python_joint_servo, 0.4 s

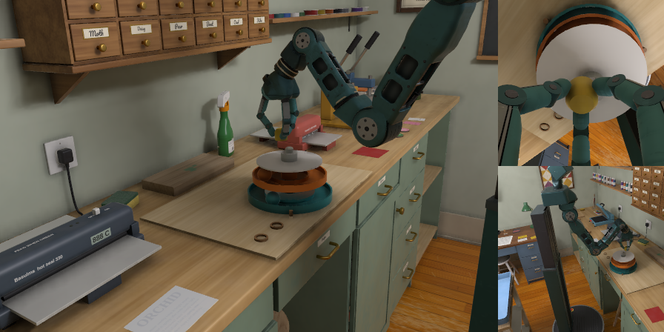R joints -7 21 119 16 -102 163, 488 81 187, 1 0 -100, -84 -54 -1, 27, tips 0 -20 151, 19 11 151, -19 11 151. Torso joints 790. Base. Camera -377 886 502, 74 -59 -33, -63 -77 -4
arm.servo_j([-0.124, 0.363, 2.085, 0.288, -1.779, 2.848])
arm.gripper.move(0.027)
arm.move_thumb(0.000, -0.020, 0.151)
arm.move_index(0.019, 0.011, 0.151)
arm.move_middle(-0.019, 0.011, 0.151)
torso.move(0.790)
base.move(0.000, 0.000, 0.000)

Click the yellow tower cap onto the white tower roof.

arm.servo_j([-0.123, 0.302, 2.175, 0.292, -1.819, 2.859])
arm.gripper.move(0.012)
arm.move_thumb(0.000, 0.010, 0.131)
arm.move_index(-0.019, -0.011, 0.120)
arm.move_middle(0.018, -0.010, 0.121)
